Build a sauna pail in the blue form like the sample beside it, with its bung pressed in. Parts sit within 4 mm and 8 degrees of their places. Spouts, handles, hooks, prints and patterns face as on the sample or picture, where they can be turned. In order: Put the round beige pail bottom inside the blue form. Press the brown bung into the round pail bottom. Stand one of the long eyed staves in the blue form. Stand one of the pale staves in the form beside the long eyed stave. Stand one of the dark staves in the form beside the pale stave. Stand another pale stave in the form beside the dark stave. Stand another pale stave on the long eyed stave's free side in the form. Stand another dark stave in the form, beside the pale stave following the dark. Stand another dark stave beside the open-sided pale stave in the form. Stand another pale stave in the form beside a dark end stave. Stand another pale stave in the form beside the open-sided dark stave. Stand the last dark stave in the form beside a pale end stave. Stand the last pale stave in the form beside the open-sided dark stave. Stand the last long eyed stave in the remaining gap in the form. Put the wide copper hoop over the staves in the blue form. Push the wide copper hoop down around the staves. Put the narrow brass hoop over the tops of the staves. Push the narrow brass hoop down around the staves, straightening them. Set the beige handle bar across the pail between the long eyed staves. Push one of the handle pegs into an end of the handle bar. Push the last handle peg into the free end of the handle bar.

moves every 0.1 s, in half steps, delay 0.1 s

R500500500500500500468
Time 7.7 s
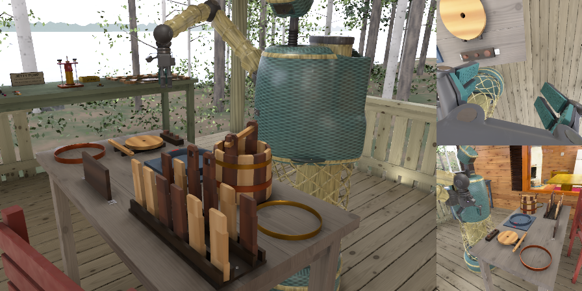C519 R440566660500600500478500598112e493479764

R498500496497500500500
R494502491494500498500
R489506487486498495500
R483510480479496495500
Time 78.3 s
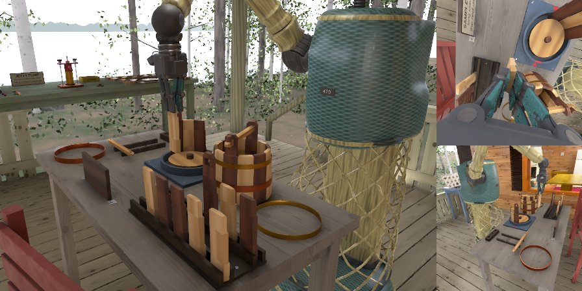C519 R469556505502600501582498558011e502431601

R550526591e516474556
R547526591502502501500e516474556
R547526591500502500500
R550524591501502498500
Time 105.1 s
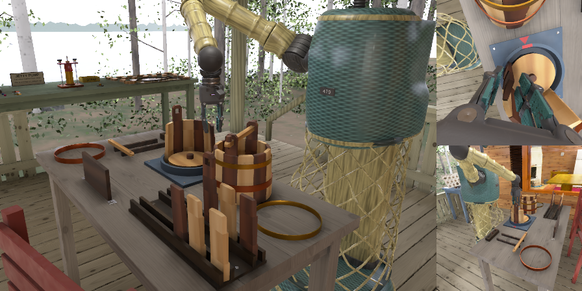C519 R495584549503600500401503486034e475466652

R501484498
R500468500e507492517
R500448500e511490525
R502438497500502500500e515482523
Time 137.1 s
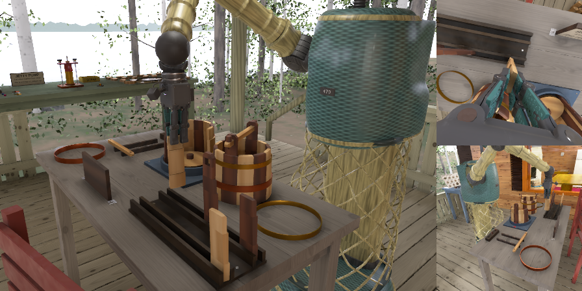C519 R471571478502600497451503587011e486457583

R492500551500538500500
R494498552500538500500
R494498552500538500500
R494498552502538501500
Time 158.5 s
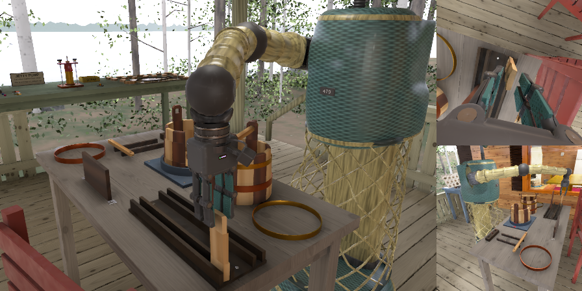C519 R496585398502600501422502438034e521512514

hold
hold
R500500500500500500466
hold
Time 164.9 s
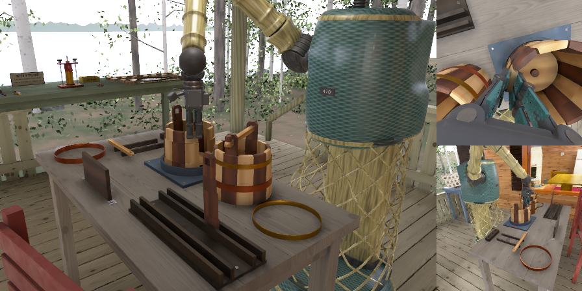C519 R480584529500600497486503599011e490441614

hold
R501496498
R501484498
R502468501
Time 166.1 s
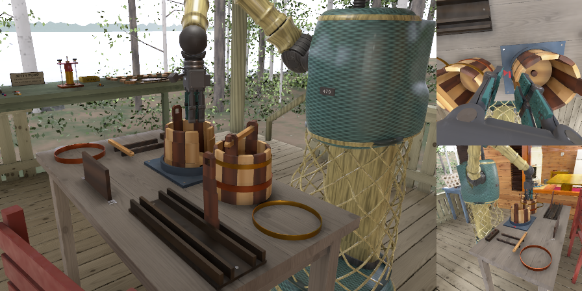C519 R481568521500600498468502595034e492438618

R510490443500462500500
R510492443500462500500e482526467
R508490441498462499500
R508490444500462500500
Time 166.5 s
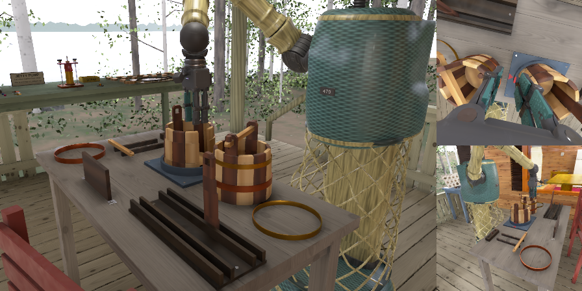C519 R483565507501600499440502580034e488444609

R508490444500462500500
R511488441500462500500
R511490441500462500500e490524463
R508490441499462502500e490526463
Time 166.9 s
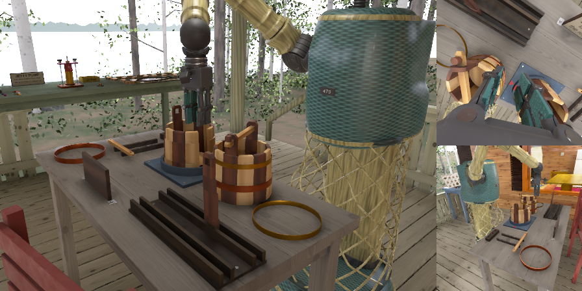C519 R485563494501600499420501559034e486449599

R508492444499462502500
R510492443500462500500
R511492441500462500500
R510494443500462500500
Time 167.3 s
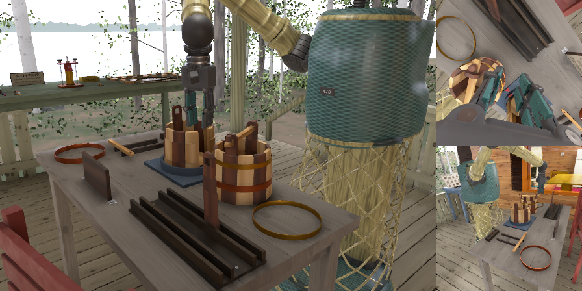C519 R487561482501600500406501534034e485454590

R507496443497462500500
R510496443497462500500e496530458
R510496443499464502500e497530456
R510496443500464500500
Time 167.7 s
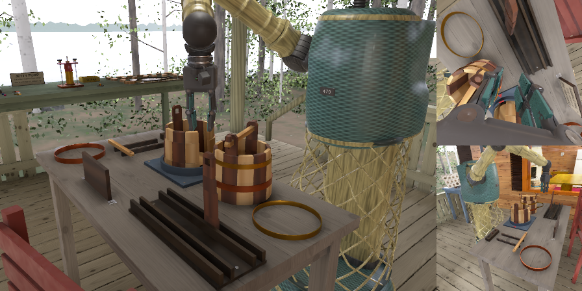C519 R489560470501600500400501506034e485459580

R511496441500462500500
R510496443499462502500
R510498443499462502500
R508498441499462502500
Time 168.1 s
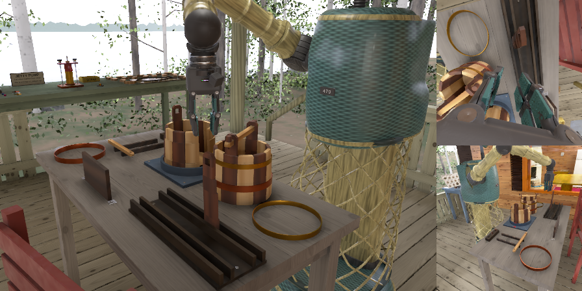C519 R490559457501600500402501478034e487465570

R508498441498462499500e507534453
R510500443498462499500e507536456
R508500449499466502500e511530458
R507500456499472502500
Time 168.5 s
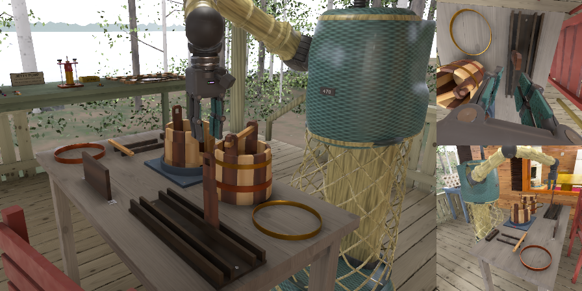C519 R492559444501600500413501451034e489472560

R506500468499478502500
R505502479499484502500
R501500491
hold
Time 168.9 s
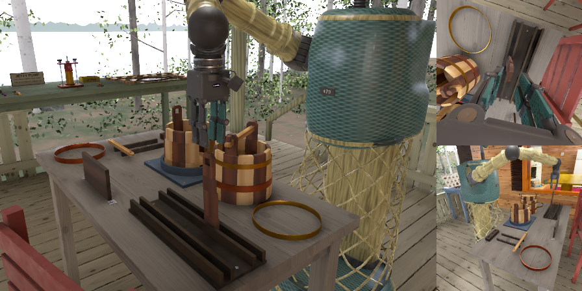C519 R493559438500600500421500439034e491474555

R500500500
hold
R500502500
R500512500
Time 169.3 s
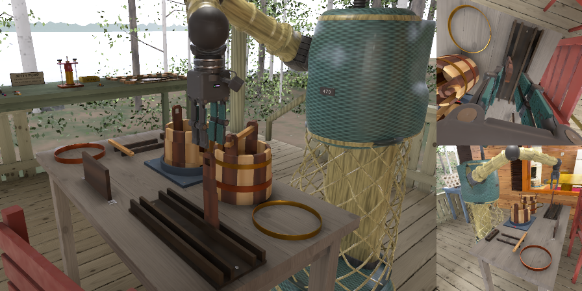C519 R493560438500600500421500439034e491474555

R502526501
R502540501
R500546500e491524496
R500538500
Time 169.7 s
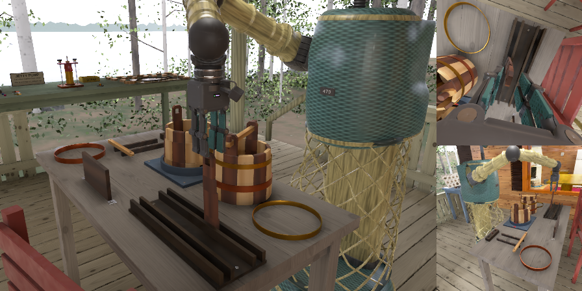C519 R493566438500600500421500439034e491476554

R500526500
R500512500
hold
hold
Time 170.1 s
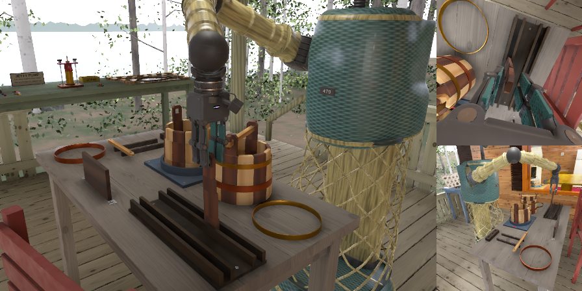C519 R493571438500600500421500439034e489479554

R502500501500500500466
R502500501
hold
hold
hold
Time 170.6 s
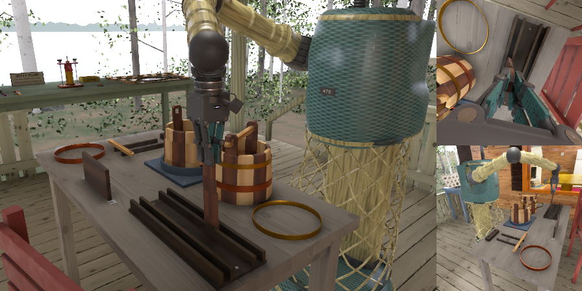C519 R493571438500600500421500439009e489479554

R500498500
R500496500
R500482500
R500466500
R499448502
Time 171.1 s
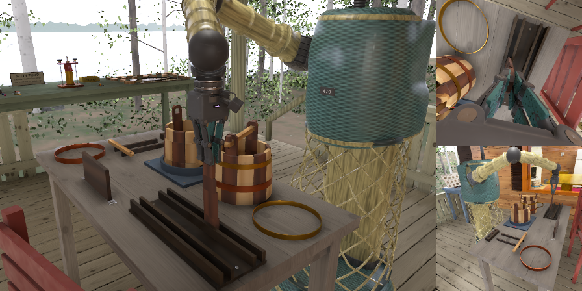C519 R493568438500600500421500439009e490477554

R498440506500502500500e503474517
R491448519500510500500e496476526
R482470531500518500500
R471488546500526500500
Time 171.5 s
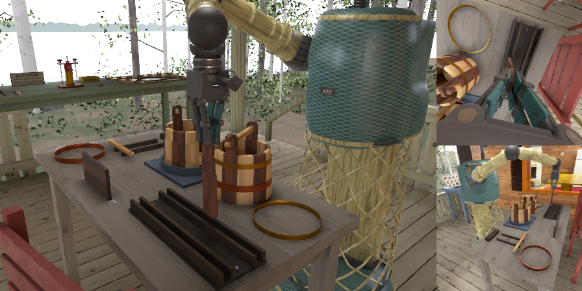C519 R492559440499600500419499441009e490473557

R466496560500532500500
R462498569500536500500e474478563
R463496575501538498500
R465500576501538498500
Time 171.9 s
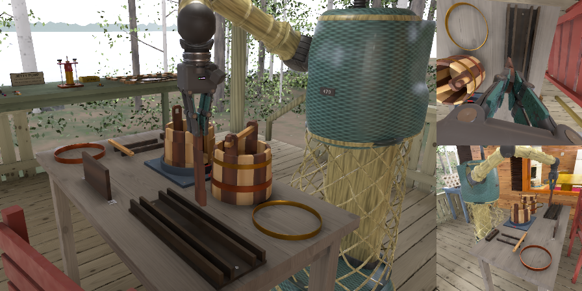C519 R484557454499600499406499465009e485467572

R470500575500538500500
R475498578502540501500e486476567
R477496580503540500500
R481498580501538498500
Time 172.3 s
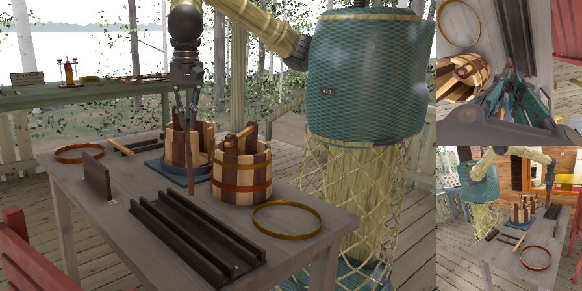C519 R478557471499600500400499493009e482461587

R487498579501538498500
R496498581500538500500
R503498581502538501500e501472570
R509498583503538500500
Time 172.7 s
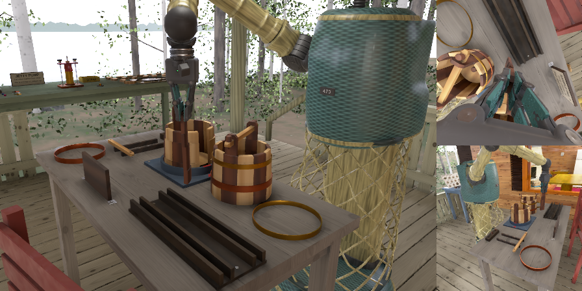C519 R475557486500600499402500519009e481456599

R513498581501540498500
R524496576501540498500
R532496575503538500500e517470562
R537498574502538501500e519470559
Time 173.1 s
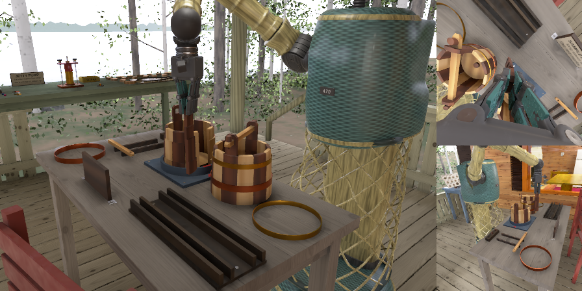C519 R479557506500600499413501550009e484448617

R540498571500538500500e523468554
R544496562501536498500e524468545
R544498555501534498500e525472538
R533504546501526498500e519478531
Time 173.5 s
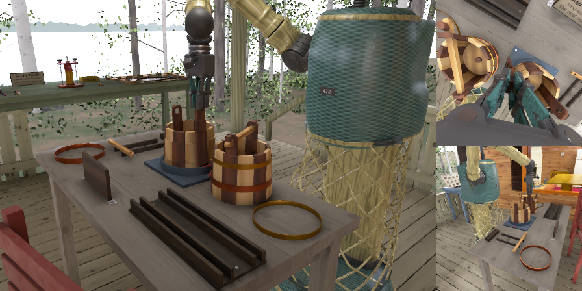C519 R488557521500600499430501572009e489441628

R519508539501518498500e511488525
R499514532e502500521
R487518525e494508518
R491512513502500501500e495508511
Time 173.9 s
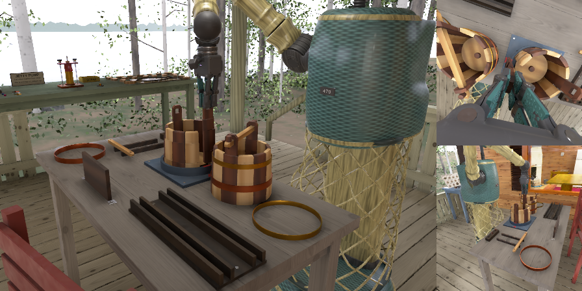C519 R491558528501600499439501579009e491439632

Re499502502
hold
R501496498500500500500
R499498502
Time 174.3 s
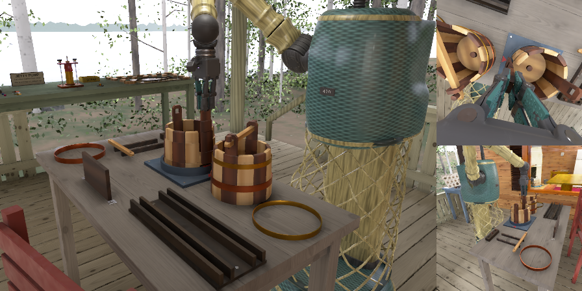C519 R490560530500600500439500579009e490441633

R493502510
R489506515
R491506513
R494508508
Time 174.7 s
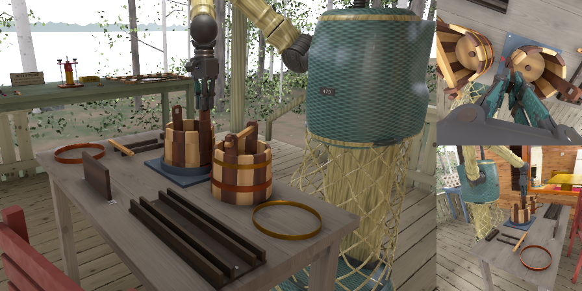C519 R488561532500600500439500579009e490441635

R498514503
R500518500
R500524500
R499530502
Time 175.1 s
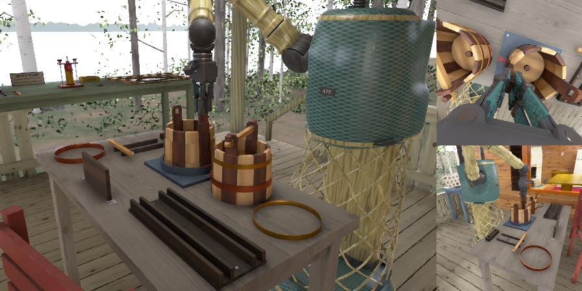C519 R487564532500600500439500579009e489442634

R499528502e488514493
R500522500e488512496
Re494506498
hold
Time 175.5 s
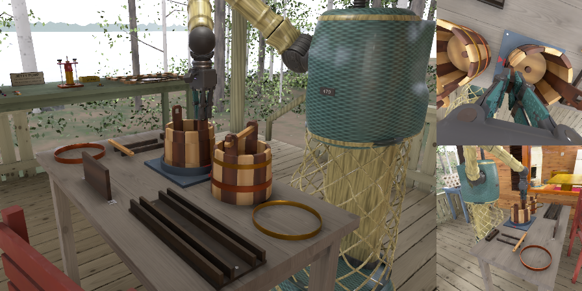C519 R487570533500600500439500579009e487444632

hold
R500500500
hold
R500502500
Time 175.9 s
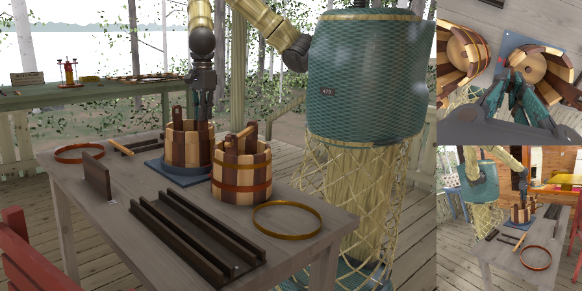C519 R487570533500600500439500579009e487444632

hold
hold
R500500500500500500514
hold
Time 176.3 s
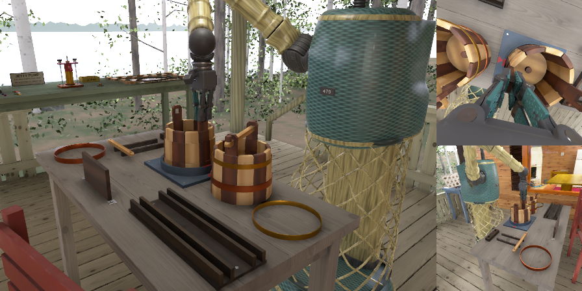C519 R487570533500600500439500579010e487444632

hold
hold
R500490500
R500476500
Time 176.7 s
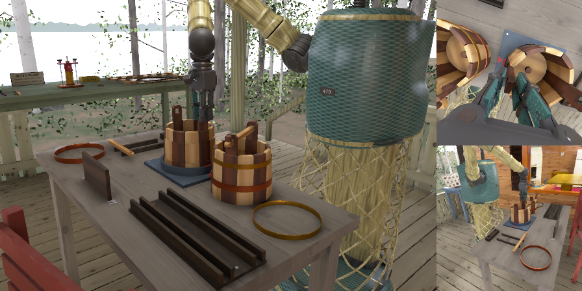C519 R487569533500600500439500579023e487444633

R502456501
R503438500
R495438504500496500500e512490534
R480456510500492500500
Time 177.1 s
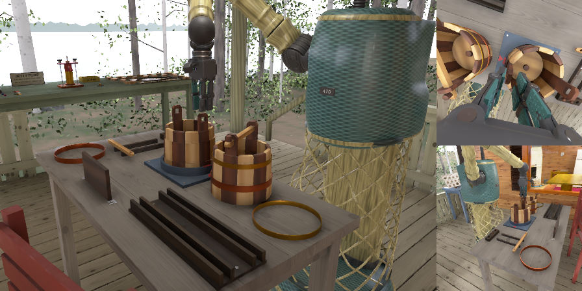C519 R487559533500600499439501579023e490441636

R458480524500484500500
R437496536500476500500
R421502547500470500500e477546562
R410504556500466500500e475554568
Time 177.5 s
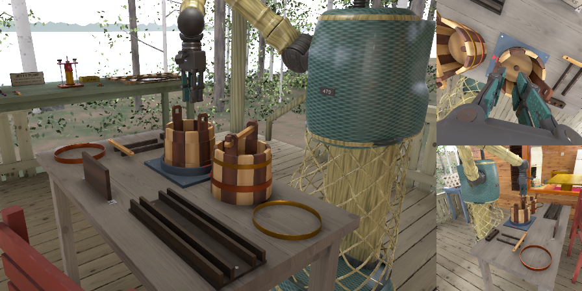C519 R474555540501600499426501567024e487447649

R403506558502464501500e477554565
R402506557502464501500e481552560
R403506555502464501500e484550555
R403506558502462501500
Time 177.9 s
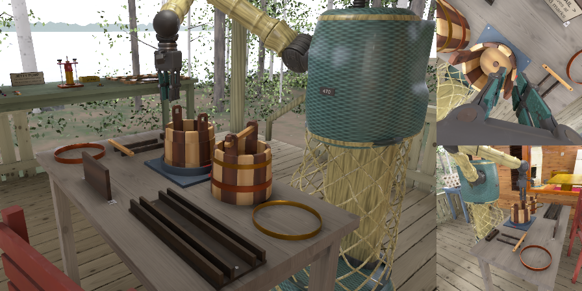C519 R456557551501600499412501548023e484456660

R404512557500462503500
R407524553499462502500e485548534
R411540551499462502500e483552527
R415558549502464501500e481552516
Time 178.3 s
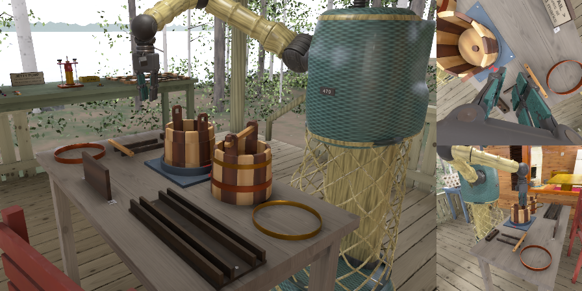C519 R435561564501600499402501521024e481467669

R420566546502464501500e480550510
R423568545500462503500e481548509
R423568545500462503500e482544504
R423568545500464503500e481544499
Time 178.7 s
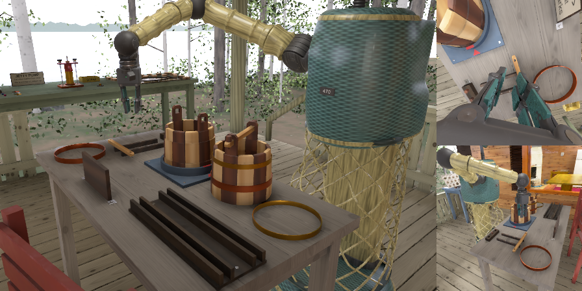C519 R415576576501600500400501490024e475480672

R422568542499464502500e482542494
R422568542499462502500e481544491
R423568545500462503500e481546489
R423568545500464503500
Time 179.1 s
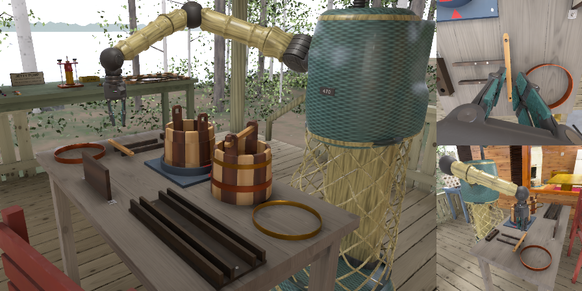C519 R398591586501600500407501463023e471490671

R425564542499466502500
R431556537499468502500
R446546530500474503500
R464532519500480503500
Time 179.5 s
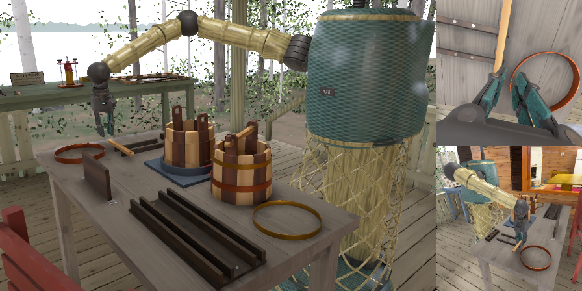C519 R385603594501600500417501445024e468497667

R479518509499488504500
R492506501
hold
R502496497500500500500
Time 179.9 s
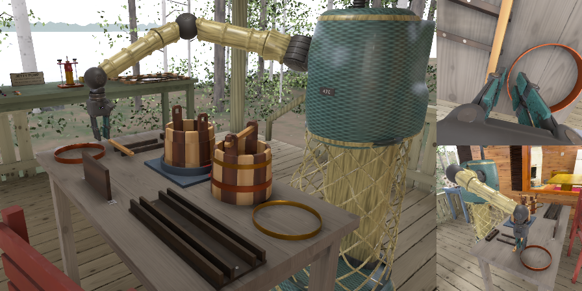C519 R381607596500600500421500439024e467500665

hold
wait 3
R502496497
hold
hold
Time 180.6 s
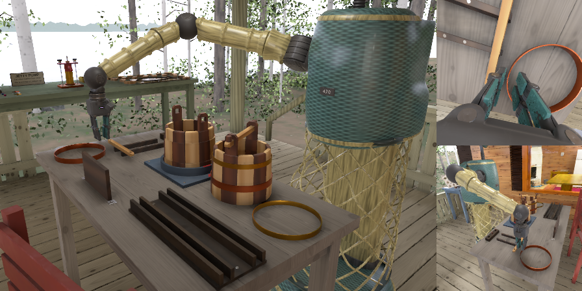C519 R381606596500600500421500439023e467500665

hold
R503510500
R501522498e495514496
R500534500e495520496
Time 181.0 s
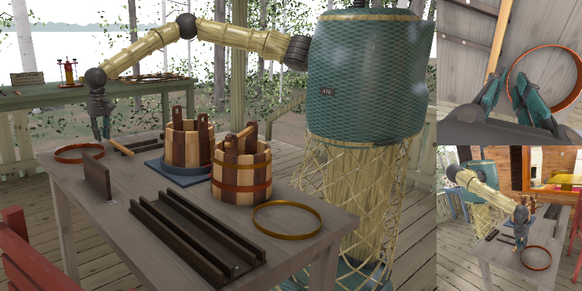C519 R381608596500600500421500439024e466501664

R500540500
R501532498
R501520498
R503508500
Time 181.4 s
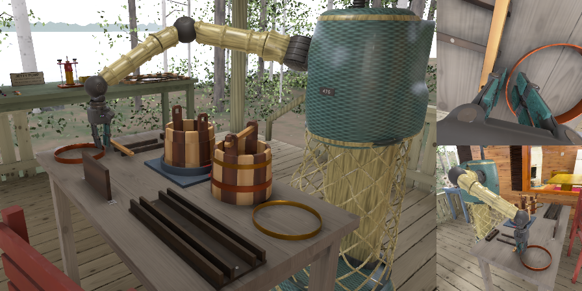C519 R381615596500600500421500439023e465503663

R503502500
hold
hold
R501498498500500500476
hold
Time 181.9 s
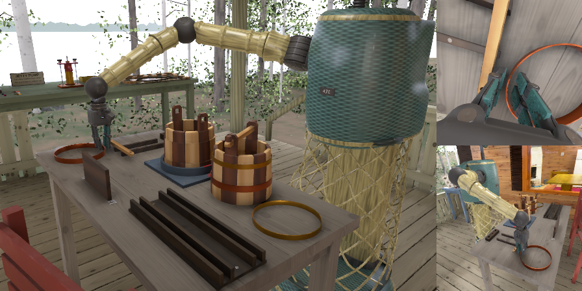C519 R381616596500600500421500439023e465504663

hold
hold
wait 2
R500490500
R500476500
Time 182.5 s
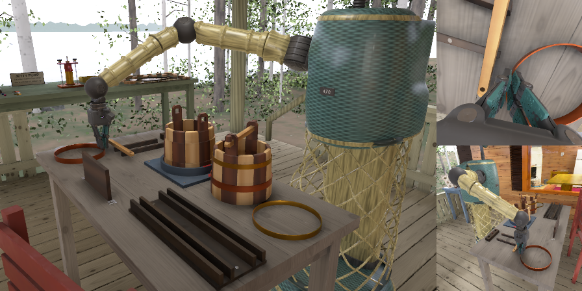C519 R381616596500600500421500439005e465504663

R503454500
R505430496
R517424487e514472522
R534432473
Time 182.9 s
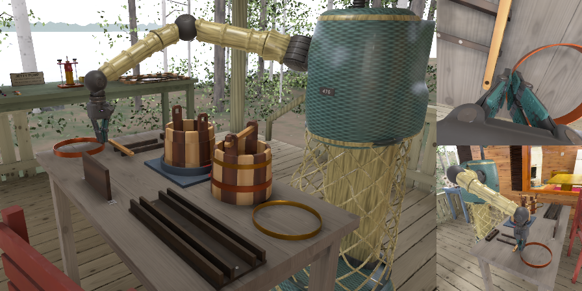C519 R382605595500600499421500439005e467499666

R553444457
R571448443
R580452434e511468505
R582454431500500500500e508470499
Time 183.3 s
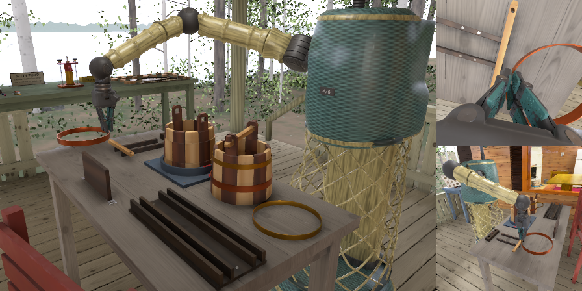C519 R392595587500600500421500439005e469493668

R581460430e505470489
R580468424e503470480
R579476419e498472466
R577484415e496470455
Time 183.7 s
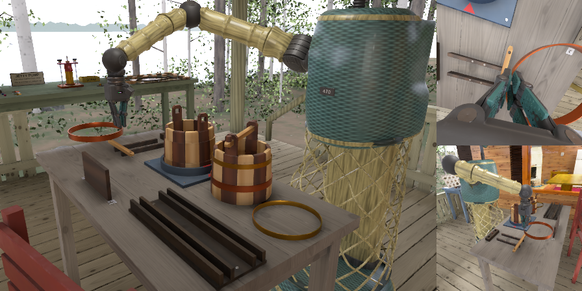C519 R409587572500600500421500439005e471486666

R574492413e493474448
R570496410e492478440
R569500409e493480435
R570500410e493480431
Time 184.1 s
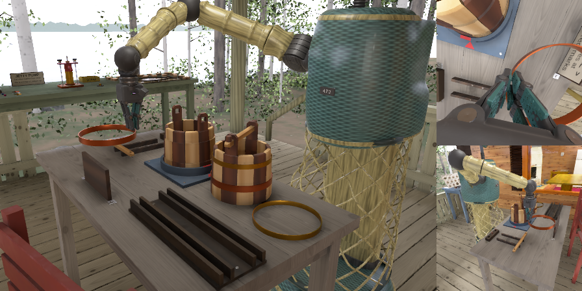C519 R426585551500600500421500439005e469479651

R570498410e495480429
R570496410e497480426
R569498412e499482423
R570500410e500486421
